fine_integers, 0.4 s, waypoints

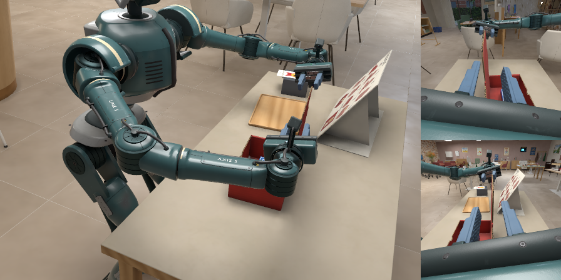R 573 -134 278, -10 99 1, 97 10 23, 35. L 535 145 279, 8 -99 -7, -96 -6 -26, 36. Base. Camera 709 -992 746, -33 79 -52, 90 42 7
57294,-13363,27796,-9993,-14060,-13058,3488,53465,14476,27876,11846,-14235,14148,3567,0,0,0

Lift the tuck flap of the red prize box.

57476,-13126,27895,-11226,-12527,-11422,3488,54883,14234,27901,12969,-11492,12811,3567,-17,-3,-3
